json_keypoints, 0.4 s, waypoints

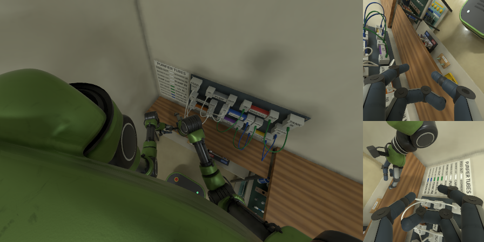R 414 244 1122, 50 65 -57, 52 30 80, 14, tips 0 -24 146, 12 36 147, -12 -22 98. L 414 301 903, 38 -67 -64, -46 47 -75, 15, tips 0 24 146, 12 -36 147, -12 22 98. Base. Camera 86 34 1795, 43 24 -87, 49 -87 0
{"right": {"points": [353.6, 166.3, 1190.5, 404.7, 238.9, 1107.9, 422.6, 249.3, 1135.3], "thumb": [0.0, -24.1, 145.7], "index": [11.5, 36.2, 146.8], "middle": [-11.5, -21.7, 97.6]}, "left": {"points": [369.0, 380.5, 980.5, 406.2, 308.8, 890.2, 422.1, 292.5, 916.3], "thumb": [0.0, 24.4, 146.0], "index": [11.5, -36.2, 146.6], "middle": [-11.5, 21.6, 97.6]}, "base": [0.0, 0.0, 0.000]}

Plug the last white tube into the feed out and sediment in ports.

{"right": {"points": [356.1, 166.2, 1189.9, 407.0, 238.8, 1107.3, 424.8, 249.2, 1134.4], "thumb": [0.0, -24.0, 145.7], "index": [11.5, 36.7, 146.3], "middle": [-11.5, -21.8, 97.6]}, "left": {"points": [371.0, 380.5, 979.9, 408.1, 308.8, 889.5, 424.0, 292.5, 915.6], "thumb": [0.0, 24.3, 146.1], "index": [11.5, -36.1, 147.3], "middle": [-11.5, 21.6, 97.7]}, "base": [0.7, 0.0, 0.000]}
